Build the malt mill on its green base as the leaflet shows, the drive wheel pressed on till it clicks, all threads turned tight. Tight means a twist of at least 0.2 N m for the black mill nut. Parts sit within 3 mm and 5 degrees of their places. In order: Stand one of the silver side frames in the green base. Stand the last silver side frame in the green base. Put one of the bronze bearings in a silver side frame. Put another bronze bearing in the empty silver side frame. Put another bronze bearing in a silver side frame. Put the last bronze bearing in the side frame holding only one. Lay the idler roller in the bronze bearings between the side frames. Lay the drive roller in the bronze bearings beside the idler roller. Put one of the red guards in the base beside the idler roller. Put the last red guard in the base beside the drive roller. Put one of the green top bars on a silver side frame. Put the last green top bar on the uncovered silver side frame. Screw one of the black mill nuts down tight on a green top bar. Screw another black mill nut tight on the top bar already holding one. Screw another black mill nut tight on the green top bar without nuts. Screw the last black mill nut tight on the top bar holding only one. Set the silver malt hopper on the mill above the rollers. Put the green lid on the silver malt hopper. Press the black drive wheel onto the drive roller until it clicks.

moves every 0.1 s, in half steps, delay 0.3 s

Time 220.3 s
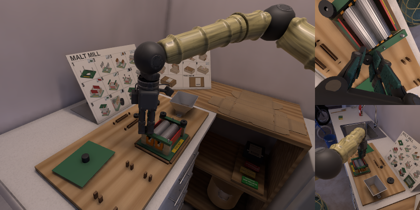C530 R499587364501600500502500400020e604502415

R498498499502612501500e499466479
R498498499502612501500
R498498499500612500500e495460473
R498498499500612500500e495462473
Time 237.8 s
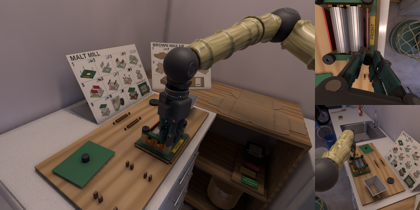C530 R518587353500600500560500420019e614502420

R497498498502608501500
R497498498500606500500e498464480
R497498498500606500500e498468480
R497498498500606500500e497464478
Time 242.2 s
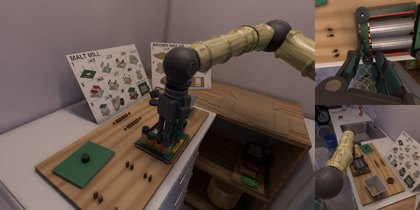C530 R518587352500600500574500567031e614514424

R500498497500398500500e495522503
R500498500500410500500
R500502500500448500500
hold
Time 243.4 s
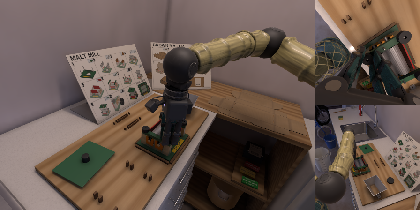C530 R518587353500600500494500600020e613519425

R498500499500608500500
R498500499500608500500e501478493
R498500499500608500500e501478493
R498500499500606500500e499478492
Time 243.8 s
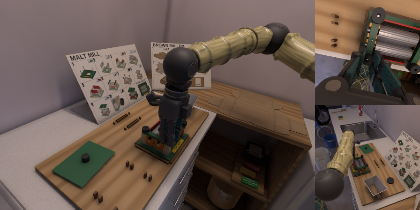C530 R518587353500600500565500576019e614515424

R498500499501606498500e499478492
R498500499501608498500e499476492
R498500499501608498500e499472489
R498500499501608498500e499472489
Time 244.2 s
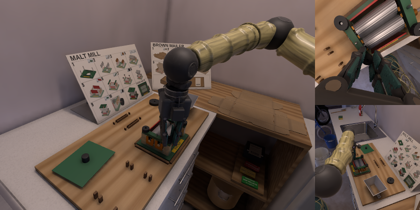C530 R518587353500600500600500507019e614510423

R498500499501606498500
R498500499501606498500e498470486
R498498499501608498500e498472486
R498498499500608500500e497472485
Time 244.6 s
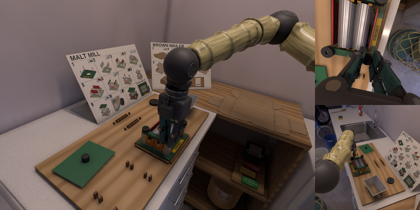C530 R518587353500600500574500433019e614505421

R498498499500608500500
R498498499500608500500e498464480
R498498499500608500500e498470483
R498498499500606500500
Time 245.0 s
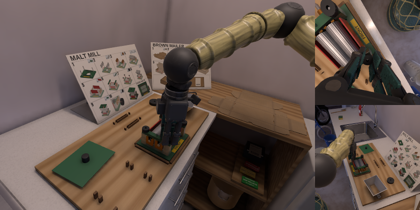C530 R518587353500600500504500400019e614498418

R498498499500606500500e497464478
R498498499500608500500e497466478
R498498499500608500500
R498498499500608500500e496458469
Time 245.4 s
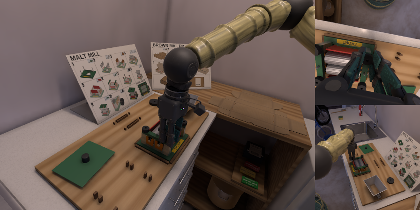C530 R518587353500600500432500427019e614490414

R498498499500610500500e496458466
R498498499500612500500e494454462
R498498499500614500500e494452459
R498498499500584500500
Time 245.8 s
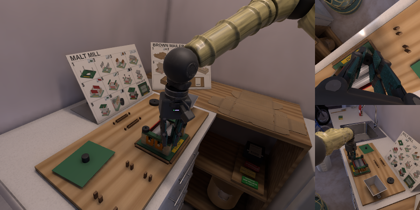C530 R518587353500600500400500498019e614482409

R498498499500538500500
hold
hold
R498498499500454500512e501524521
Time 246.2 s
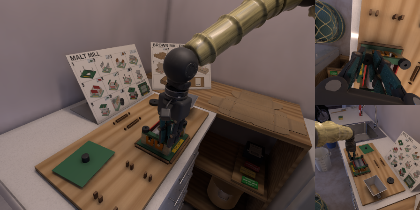C530 R518587353500600500426500567019e613473401

R498498499500406500500e503546538
R498498499500388500500e504552541
R500500500500386500500e503550538
R500500497500388500500e501546534
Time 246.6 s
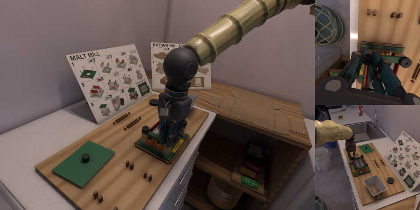C530 R518587353500600500421500561021e613474402

R501502498500392500500e502544530
R501502498500392500500e500542526
R500500500500392500500e502540524
R500500500500394500500e500536520
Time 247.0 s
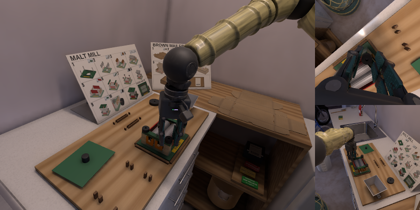C530 R518587353500600500400500492032e614484410

R500500500500394500500e501534518
R498500499500392500500e499534517
R501500498501392498500e498534516
R501500498500394500500
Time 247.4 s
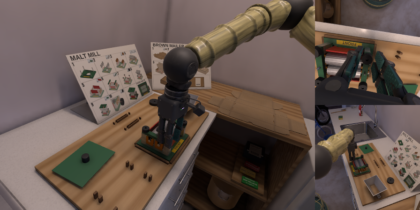C530 R518587353500600500444500417032e614493415

R500500500500394500500e499532514
R500500500500392500500
R500502500500392500500e497534513
R500500497500392500500
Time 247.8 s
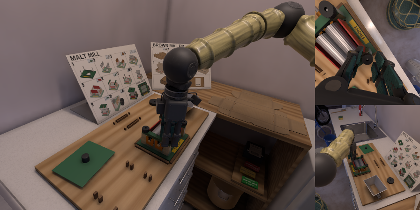C530 R518587352500600500510500401032e614499419

R501500498500392500500e498526509
R500498500500394500500e498528509
R500500500500394500500
R500502500500392500500e497526508
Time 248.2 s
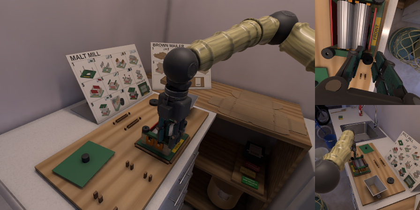C530 R518587352500600500584500446032e614506421

R500500497500392500500
R501500498501394498500e497526508
R498498499500394500500
R500502500498396499500e498524506
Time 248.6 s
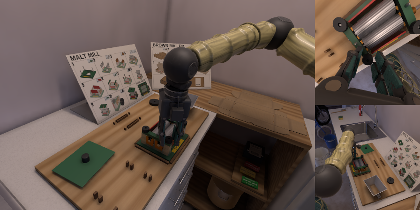C530 R518587353500600500598500522032e614511423

R500500500500398500500
R501500498500400500500e498522506
R500498497500428500500
R500500500500468500500
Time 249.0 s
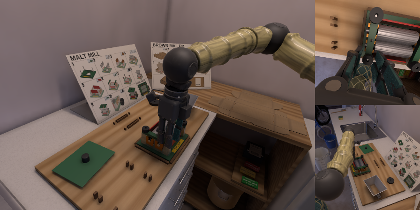C530 R518587352500600500561500579032e613516425

hold
hold
R500500500500542500468e500494497
R498500499500584500500
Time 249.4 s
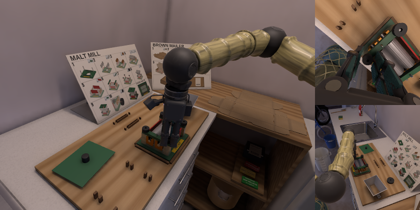C530 R518587352500600500505500600032e613519425

R498500499500602500500e499482494
R498498499500604500500
R498498499500604500500e504478495
R498498499500606500500e501480493
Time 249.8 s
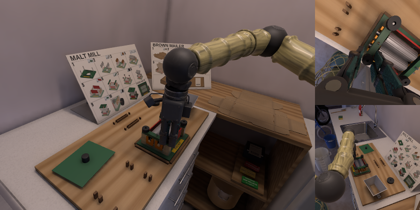C530 R518587353501600500534500594021e613517425

R498498499502606501500e501480493
R498498499503606500500
R498498499501608498500e499474492
R498498499500608500500e501478493
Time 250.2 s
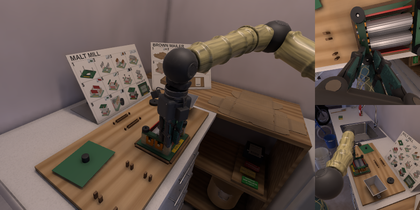C530 R518587353500600500590500543020e614513424

R498498499500608500500e500476490
R498498499500608500500e501472488
R498498499500608500500e501472488
R498498499500608500500e500472487
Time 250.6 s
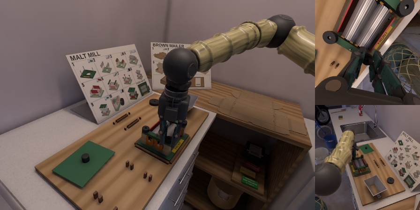C530 R518587353501600500594499466020e614508422

R498498499500608500500e498470486
R498498499500608500500e498466483
R498498499501606498500e498468483
R498498499501606498500e498468483
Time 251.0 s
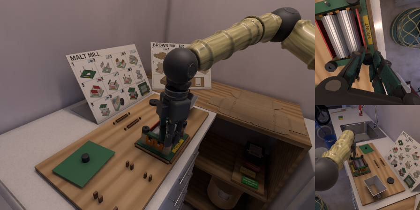C530 R518587353500600500541500409020e614502420

R498498499503608500500e496468482
R498498499503608500500
R498498499500606500500e497460475
R498498499500606500500e497460475
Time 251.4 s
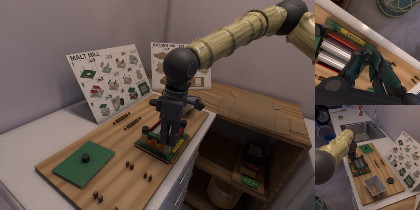C530 R518587353501600500473500404020e614496417

R498498499501608498500e495460473
R498498499501610498500e495458471
R498498499501612498500e496456466
R498498499501612498500e494454462
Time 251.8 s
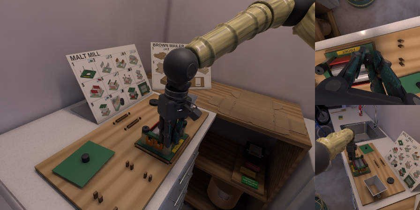C530 R518588353500600500408500461020e614487412

R498498499500610500500e494452459
R498498499500580500500
R498498499500536500500
hold
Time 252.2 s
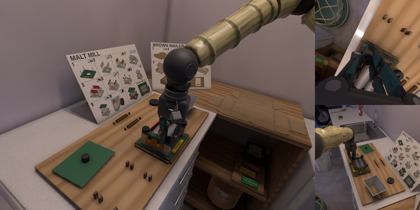C530 R518588353501600500408501540020e613478405

hold
R498498499500452500511e501526521
R498498499500406500500e503546538
R498498499500386500500e504552541
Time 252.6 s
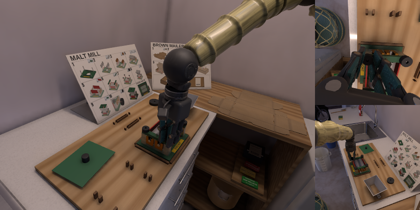C530 R518588353500600500429500570020e613473401

R500500500500386500500e503550538
R501500498500390500500e503546532
R501500498500392500500e502542527
R500502500500392500500e500542526
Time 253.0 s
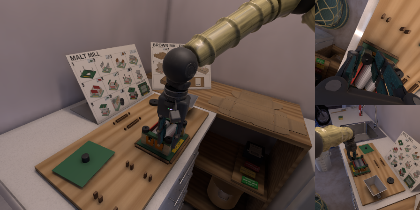C530 R518587353500600500403500523031e613480407

R500500500500392500500
R498500499500392500500e500536520
R501500498500394500500e500540520
R500500500500394500500e501536518
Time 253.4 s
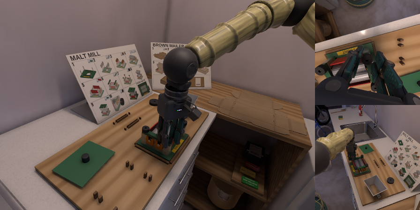C530 R518587353500600500416500446031e614490413

R500500500500394500500e499530514
R500500497500392500500e499532514
R501500498500392500500
R500500500500394500500e499528512
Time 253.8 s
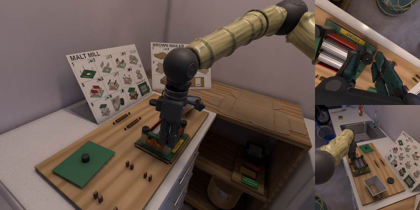C530 R518587353500600500480500402031e614497418

R500500500500394500500e497532513
R498500499500392500500e496534512
R500500500500392500500
R501500498500392500500e499522507
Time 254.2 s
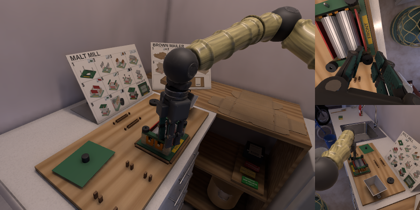C530 R518587353500600500556500417031e614503420

R501500498500394500500e498526509
R500500500500394500500e497528508
R500500500500392500500
R500500497500392500500e498522506
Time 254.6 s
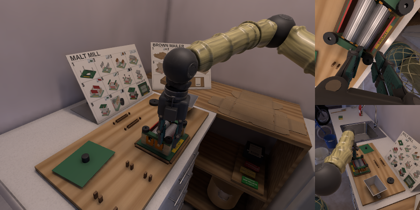C530 R518587353500600500598500482031e614509423

R500500497500396500500
R500502500500398500500e498524506
R500498500500396500500
R500500500500398500500e498522506
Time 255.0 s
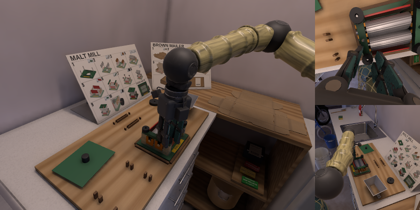C530 R518587352500600500581500558031e614514424

R498498499500398500500
R500502500500398500500e499520504
R501500498500420500500
R501500498500460500500
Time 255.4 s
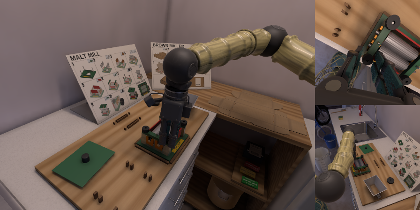C530 R518587352500600500519500598031e613518425

hold
hold
hold
R500500500500542500468e500498500
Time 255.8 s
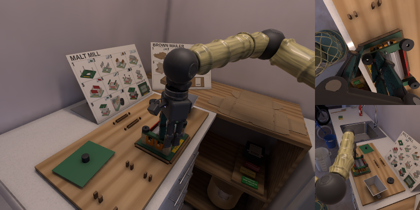C530 R518587353500600500465500594031e613521426

R500500500500584500500
R500500500500602500500e501484496
R500498500500604500500
R501498498500602500500e499484494
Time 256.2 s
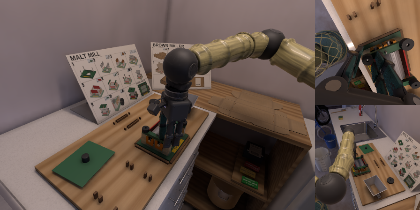C530 R518587352500600500475500597031e613521426

R500498497500602500500
R500498497500604500500e499482494
R500498497500606500500
R500498497500608500500e501480493
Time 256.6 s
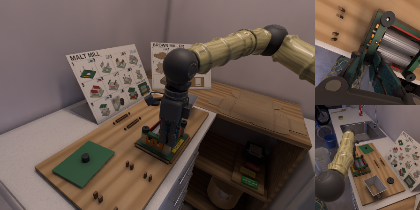C530 R518587353500600500540500592020e613517425

R500498497500606500500
R500498497501606498500e499476492
R500498497501608498500e499476492
R498498499500608500500e499478492
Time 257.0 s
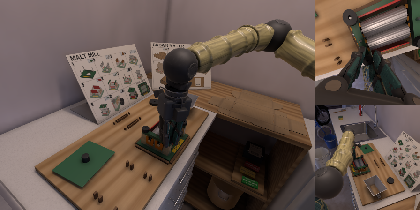C530 R518588353500600500596500528020e614512424

R498498499500608500500e500476490
R498498499500608500500
R498498499500608500500e500472487
R498498499500608500500e499474489
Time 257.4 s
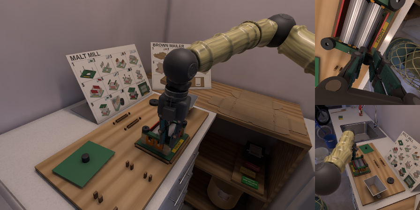C530 R518588353500600500587500451020e614507422

R498498499500608500500e498470486
R498498499501608498500e498466483
R498498499501612498500e498468483
R498498499502614501500e499466482
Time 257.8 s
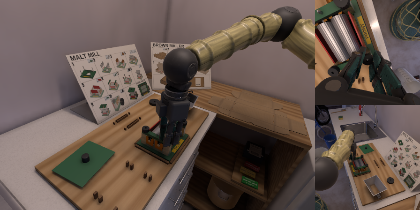C530 R518588353500600500527500404020e614502420

R498498499502614501500e499464482
R498498499500612500500
R498498499500610500500e498462476
R498498499500610500500e498464476
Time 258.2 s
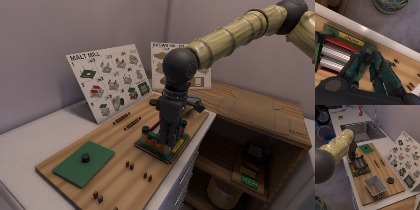C530 R518588353501600500460500408022e614495416

R498498499500610500500e497460472
R498498499500612500500e496456469
R498498499503590500500
R498498499502548501500e497480485
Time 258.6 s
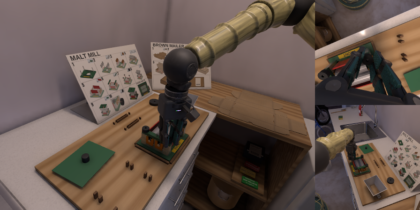C530 R518588353500600500403500474022e614487412

R498498499500516500500
hold
hold
R498498499500502500513
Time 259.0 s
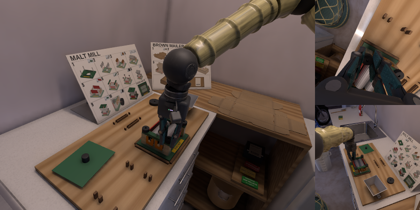C530 R518588353501600501406500533020e613480407

hold
hold
hold
R500490500
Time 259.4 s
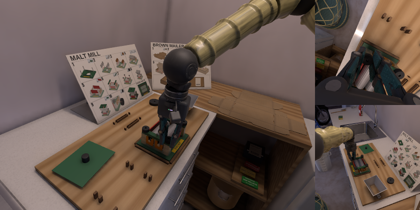C530 R518587353500600500406500534025e613480407

R500472500
R504460518498500496500
R505462555496502489500e530510521
R508474587494502485500e531526532
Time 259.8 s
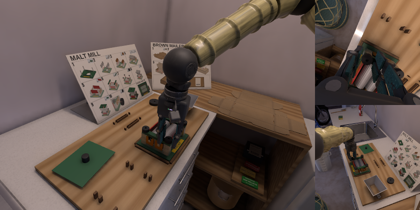C530 R518587353500600500406500535033e613480407

R510488604492502484500e525532533
R509494606494502482500e518530529
R510498604494500482500e510530523
R509502606494500482500e504530521
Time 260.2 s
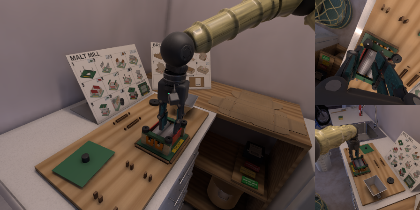C530 R519579363507600498407507536033e619481410

R509502606494502482500e499530517
R509502606495502481500e495528513
R510502604495502481500e489528511
R508500603494500482500e484526508
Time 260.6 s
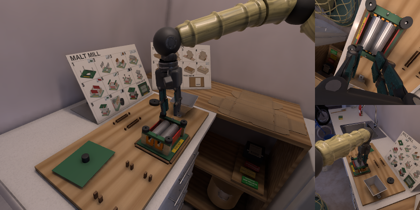C530 R520579386519598492409521535033e622488416

R509502606494500482500e478528506
R508504603496502482500e473532505
R508504600496502482500e468532503
R506506586497500485500e467530500
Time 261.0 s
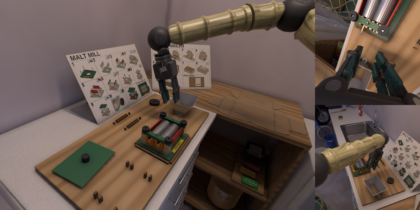C530 R522579409532594486413535535033e620494419

R504508566496500489500
R504510546499500492500
R502508530499500494500
R502508514
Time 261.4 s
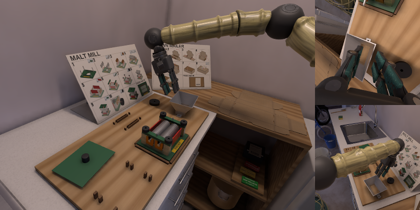C530 R524580430543588481419547534033e615501420

R499504504
hold
R500500497
hold
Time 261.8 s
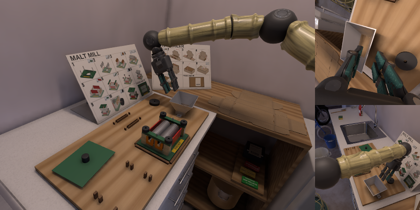C530 R524582438547586479421551534033e611504419

hold
hold
R511512493501498498500
R521526489
